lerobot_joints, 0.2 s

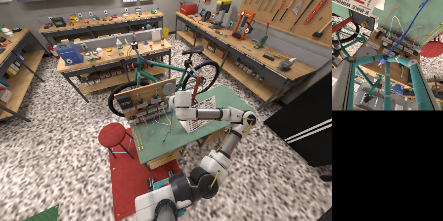R joints 116 60 -80 136 87 -94 -16, 502 -209 542, 60 0 -80, -1 100 0, 7, tips 0 -21 198, 4 2 200, -4 1 200. Torso joints 486. Base. Camera 10 -31 1165, 57 -17 -80, -30 -95 -1
{"j1.pos": 116.0, "j2.pos": 60.1, "j3.pos": -80.2, "j4.pos": 135.6, "j5.pos": 86.9, "j6.pos": -94.1, "j7.pos": -15.5, "grip.pos": 4, "thumb_x.pos": 0.0, "thumb_y.pos": -21.1, "thumb_z.pos": 198.1, "index_x.pos": 3.6, "index_y.pos": 1.7, "index_z.pos": 200.1, "middle_x.pos": -3.6, "middle_y.pos": 1.4, "middle_z.pos": 199.8, "t1.pos": 485.6, "forward.pos": 0.0, "left.pos": 0.0, "turn_left.pos": 0.0}

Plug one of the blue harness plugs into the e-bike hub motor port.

{"j1.pos": 110.6, "j2.pos": 61.2, "j3.pos": -83.2, "j4.pos": 134.6, "j5.pos": 81.8, "j6.pos": -90.6, "j7.pos": -17.5, "grip.pos": 14, "thumb_x.pos": 0.0, "thumb_y.pos": -3.6, "thumb_z.pos": 192.9, "index_x.pos": -22.7, "index_y.pos": -13.3, "index_z.pos": 186.0, "middle_x.pos": 22.5, "middle_y.pos": -12.6, "middle_z.pos": 185.8, "t1.pos": 485.7, "forward.pos": 0.1, "left.pos": 0.0, "turn_left.pos": 0.0}
